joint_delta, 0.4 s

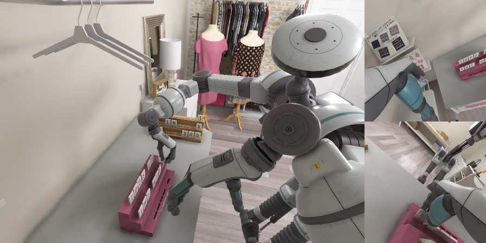R joints 103 48 -94 99 111 -88 -124, 604 -198 133, 12 12 -99, -98 19 -9, 1, tips 21 47 152, 29 68 155, 5 68 154. L joints 33 79 30 140 84 -98 44, 458 380 496, -1 0 -100, -100 1 1, 119, tips 21 14 152, 30 -130 154, 6 -130 154. Torso joints 459. Base. Camera 529 699 894, -1 -87 -50, -100 -2 5

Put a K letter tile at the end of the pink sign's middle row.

R513435466433513444532499t502513496i500491497m500495497 L501501500501501500502500t500500500 B500500500
